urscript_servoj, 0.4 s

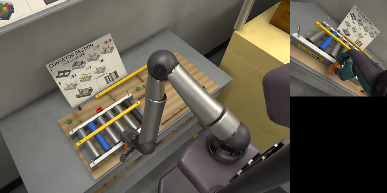R joints -19 58 31 124 52 -57 -25, 382 255 107, 6 3 -100, 100 4 6, 13, tips 15 34 123, 22 63 125, 5 62 124, -10 43 56, -22 42 51. Torso joints 878. Base. Camera 8 420 1130, 44 -33 -83, -61 -79 -1
servoj([-0.3387, 1.0043, 0.5487, 2.1727, 0.8989, -0.9936, -0.4433])
rq_move(219)
set_thumb([0.015, 0.034, 0.123])
set_index([0.022, 0.063, 0.125])
set_middle([0.005, 0.062, 0.124])
set_ring([-0.010, 0.043, 0.056])
set_little([-0.022, 0.042, 0.051])
set_torso([0.878])
set_base([0.000, 0.000, 0.0000])

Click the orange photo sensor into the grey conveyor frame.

servoj([-0.3476, 1.0687, 0.5255, 2.1485, 0.8455, -1.0122, -0.4079])
rq_move(255)
set_thumb([0.019, 0.071, 0.104])
set_index([0.020, 0.043, 0.117])
set_middle([0.005, 0.043, 0.115])
set_ring([-0.010, 0.043, 0.055])
set_little([-0.021, 0.042, 0.051])
